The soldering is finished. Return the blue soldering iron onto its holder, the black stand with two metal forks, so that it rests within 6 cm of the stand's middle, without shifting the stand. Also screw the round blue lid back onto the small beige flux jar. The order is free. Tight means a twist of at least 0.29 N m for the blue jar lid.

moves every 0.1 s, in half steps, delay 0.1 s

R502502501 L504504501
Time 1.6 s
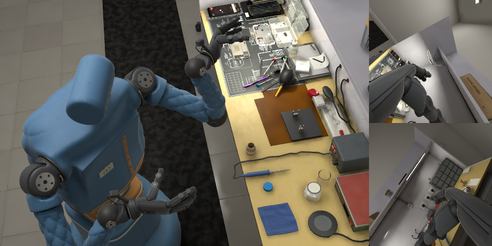C552 R467799429559494580581509442096t517487622i529606624m506607625r482607621e377863386 L527770562596483520517482403096t517513622i529394624m506393625r482393621e500851534

Lm500502500
Lm500519499r501511502
Lm500544486r504542495
Li500501500m500556464r505564468
Lm500544457r504554450
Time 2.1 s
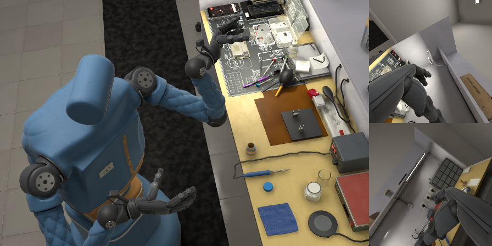C552 R467799429559494580581509442096t517487622i529606624m506607625r482607621e377863386 L527770562596483520517482403081t517513622i529394624m506436611r486434616e500851534

Lm500520467r501527455
hold
Lm500502493r500501492
Li500501501m500500496r500499495
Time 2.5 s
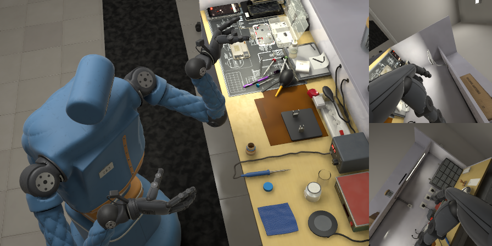C552 R467799429559494580581509442096t517487622i529606624m506607625r482607621e377863386 L527770562596483520517482403071t517513622i529395624m506456578r487461571e500851534

L510512493508504502500t500494502i499511502m500500497e486518490
L524526480520508503500t500489502i498517502e466546488
L536538469527510506500t500488501i499514500
L541542464532510505500t500488500i499510499
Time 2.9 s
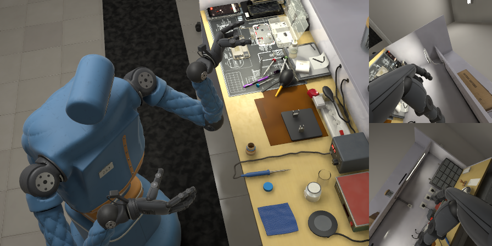C552 R467799429559494580581509442096t517487622i529606624m506607625r482607621e377863386 L530773558597483515513492401057t517505624i528408626m506456575r487460567e497856533

L539542465534512505500t500490500i499509500
L535544464534514505500t500488500i499513500
L531544465534514505500t500487500i499512500
L528544466533514507500t500489500i499512500e452532566
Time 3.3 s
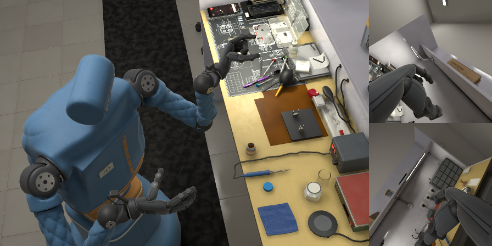C552 R467799429559494581581509442096t517487622i529606624m506607625r482607621e377863386 L538783549599485500503521402033t517490624i526423625m506456575r487460567e483871545

L528544466533514507500t500491500i500505500e456524567
L528544466534514505500t500493500i500505500e460518561
L526542466534514505500t500493500i500502500e463512558
L524542465534514505500t500494499i499511498m500500498r500500498e467504557
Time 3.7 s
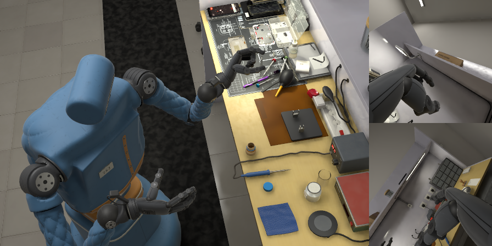C552 R467799429559494581581510442096t517487622i529606624m506607625r482607621e377863386 L543791542599490488493542409021t517481624i526430625m506456575r487460567e476875556

L522542467533514507500t500499500i500501500m500500499r500500499
L522542465533514507500t500495499i500504499
L520540466534514505500t500499500i501495501m500500501r500500501
L519542468534514505500t500499500
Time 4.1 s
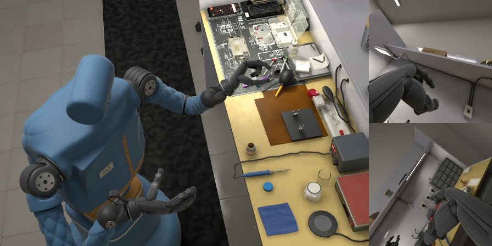C552 R467799429559494581581509442096t517487622i529606624m506607625r482607621e377863386 L548800533597500475481565426013t517475623i525434624m506456574r487460566e468875571

L517542468534512505500e487480554
L516542467534512505500e494476552
L513542468535514508500
L513542468535514508500
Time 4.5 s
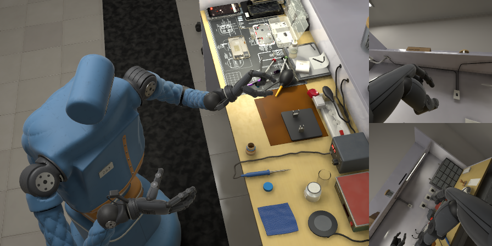C552 R467799429559494581581510442096t517487622i529606624m506607625r482607621e377863386 L550809525594512468472581448016t517476623i526431625m506456575r487460567e466870582

L509540467534514505500
L507540467534514505500
L507540469533514507500
L507542469533512507500e514456537
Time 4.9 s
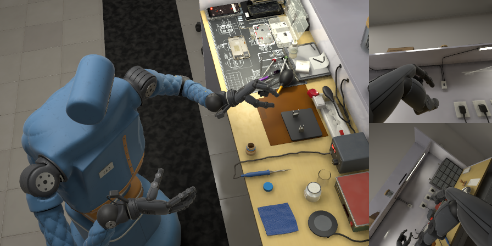C552 R467799429559494581581509442096t517487622i529606624m506607625r482607621e377863386 L552818518590525463464590473016t517476623i526431625m506456575r487460567e466864591

L505542468534512505500e517454536
L502540469534514505500
L501540467533514507500
L499540466533514507500
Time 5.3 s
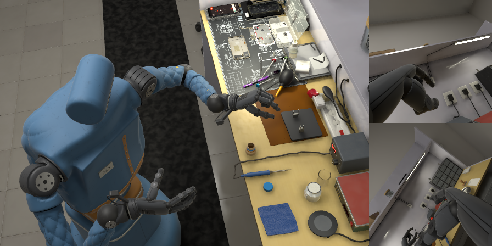C552 R467799429559494581581509442096t517487622i529606624m506607625r482607621e377863386 L552826510585538463459591500016t517476623i526431625m506456575r487460567e470854597

L497540468533514507500
L494542469533514507500
L494540469534514505500
L492540469534514505500e538438506
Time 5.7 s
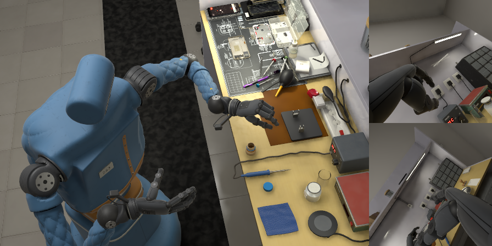C552 R467799429559494580581509442096t517487622i529606624m506607625r482607621e377863386 L550835503579551466457586528016t517476623i526431625m506456575r487460567e476843601

L490542470533512507500
L488540470533512507500
L488540470533514507500
L485540471534514505500
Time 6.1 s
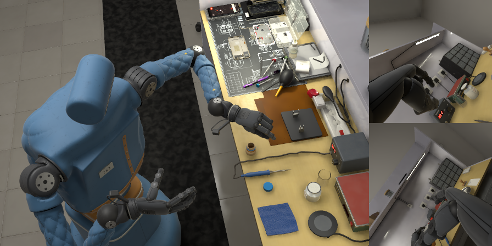C552 R467799429559494580581509442096t517487622i529606624m506607625r482607621e377863386 L547843497574562473457574552016t517476623i526431625m506456575r487460567e484833600

L483542472534514505500
L481542472533514507500
L480542469533514507500
L478542469533514507500
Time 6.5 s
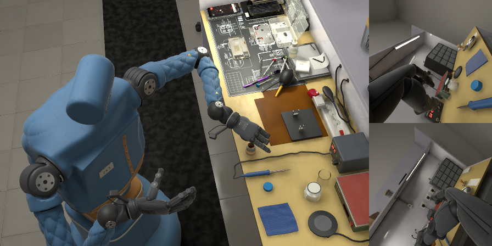C552 R467799429559494580581509442096t517487622i529606624m506607625r482607621e377863386 L542852491569571483461556573016t517476623i526431625m506456575r487460567e488834595

L475542470533512507500
L475540472534512505500
L474538474532514505500
L477532477527512506500
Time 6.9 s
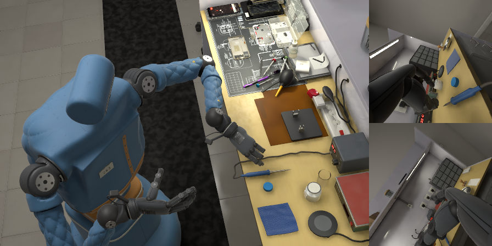C552 R467799429559494580581509442096t517487622i529606624m506607625r482607621e377863386 L536861485565576495467534588016t517476623i526431625m506456575r487460567e493839586

L484524483520508503500
L491518489512504503500
L495512495506502502500
hold
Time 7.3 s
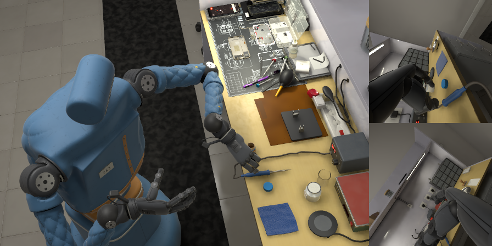C552 R467799429559494580581509442096t517487622i529606624m506607625r482607621e377863386 L533864482563578501470524592016t517476623i526431625m506456575r487460567e494842582

L502504501
hold
hold
hold
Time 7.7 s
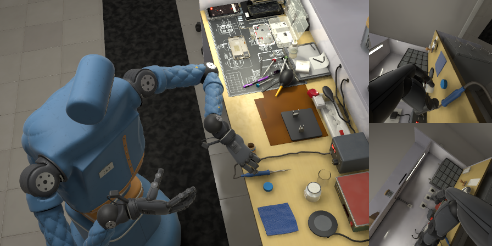C552 R467799429559494580581509442096t517487622i529606624m506607625r482607621e377863386 L533864482563578501470523592016t517476623i526431625m506456575r487460567e494842582

hold
L504506501
hold
hold
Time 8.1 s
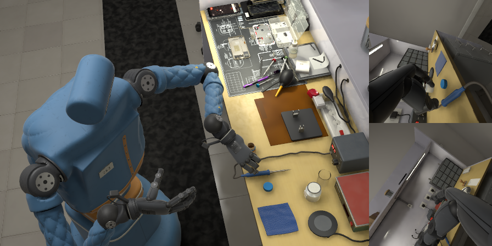C552 R467799429559494581581509442096t517487622i529606624m506607625r482607621e377863386 L533865482563578501470523592016t517476623i526431625m506456575r487460567e494842582

hold
L512518503500502506500
L521532506501502513500
L527540508499500518500
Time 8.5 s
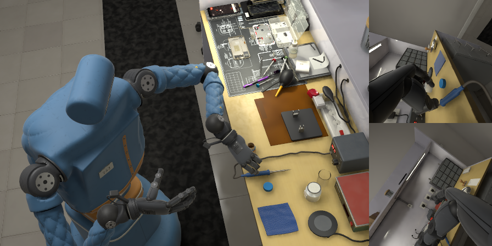C552 R467799429559494581581509442096t517487622i529606624m506607625r482607621e377863386 L534867483561579501470522593016t517476623i526431625m506456575r487460567e494842582

L529544506498500520500
L527544506498500514500
L519542505500500508500
L512534503
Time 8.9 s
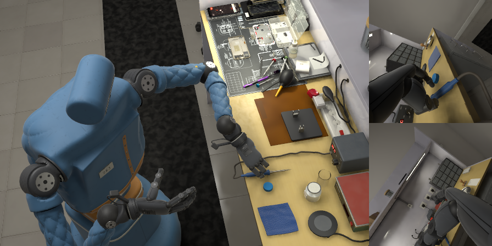C552 R467799429559494580581509442096t517487622i529606624m506607625r482607621e377863386 L540877484551586500467519593016t517476623i526431625m506456575r487460567e494842582

L506524502499500502500
hold
L504514501
Lt502502501
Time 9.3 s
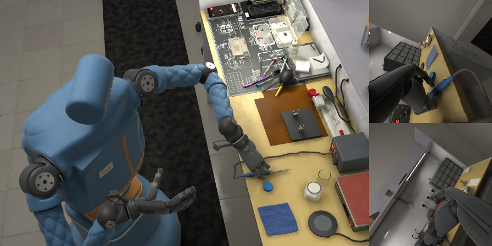C552 R467799429559494580581509442096t517487622i529606624m506607625r482607621e377863386 L540878484550586500467519593015t515475623i526431625m506456575r487460567e494842582

hold
Lt502499501i500503500
Lt502496501i500505500
Li500506500
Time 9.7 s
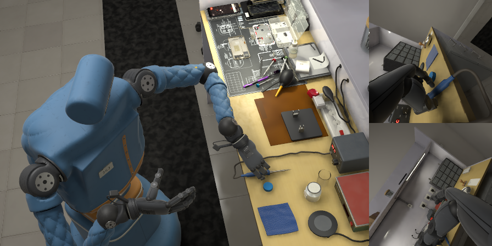C552 R467799429559494581581509442096t517487622i529606624m506607625r482607621e377863386 L540878484550587501467519593014t515475624i525433625m506456575r487460567e494842582

Lt502495500i500506500
L504514501t502494500i500506500
Lt502494500i499506500
Lt502494500i499506500
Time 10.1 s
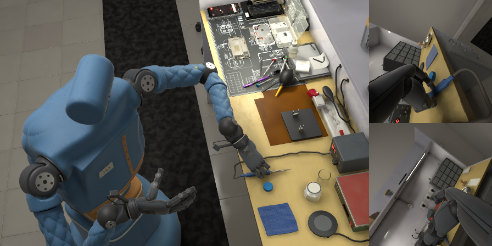C552 R467799429559494581581509442096t517487622i529606624m506607625r482607621e377863386 L540878484550586501467518593006t514471624i525440625m506456575r487460567e494842582

Lt503493500i500500499
Lt503494499i499506498
Lt504484495i498516493m500500498r500500498
Lt505475490i498526488m500500497r500500497
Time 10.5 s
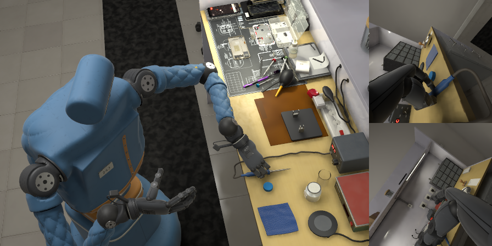C552 R467799429559494581581509442096t517487622i529606624m506607625r482607621e377863386 L540878484550586501467519593002t514468624i524442625m506456575r487460567e494843582

Lt506471488i498528486
L504506501i498528486m500500497r500500497
L510486503m500500497r500500497
L516460502500502500500t509474489m500500497
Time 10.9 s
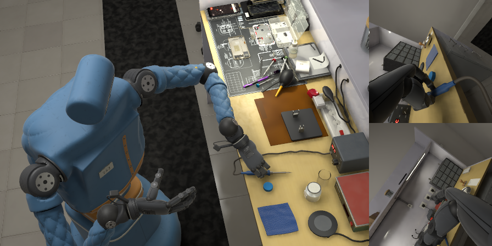C552 R467799429559494580581509442096t517487622i529606624m506607625r482607621e377863386 L541878484550587500467519593000t511466623i524444625m506456571r487460563e494843582

L525426501501504498500t510476491i498524488m500500497r500500497
L531408502t509479492i498522489m500500497r500500497
L538402505502502501500t510477491i498524487m500500497
L548406507502506501500t510474489i498527485m500500497r500499497
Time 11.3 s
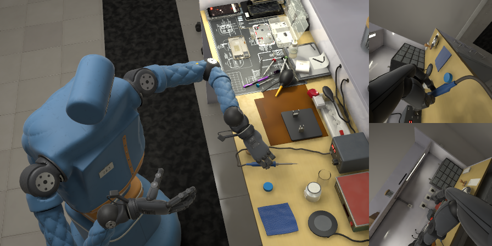C552 R467799429559494581581509442096t517487622i529606624m506607625r482607621e377863386 L547859484550586500469518593000t512466623i524444625m506456567r487460559e498835581

L561416513505514497500i498527486m500500497
L574426519508522494500
L585438524508528492500m500499498r500499499
L590450527509532490500
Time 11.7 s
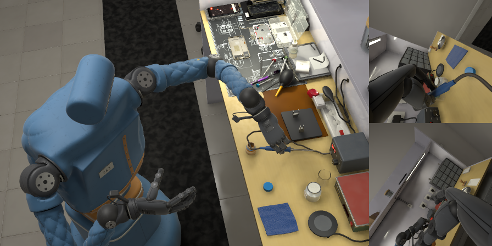C552 R467799429559494580581509442096t517487622i529606624m506607625r482607621e377863386 L560843487553585497481515597000t512465623i524444625m506456564r487459557e501829579

L589462538511532489500
L581472544511534489500
L560486544511534489500
L538500544513534489500
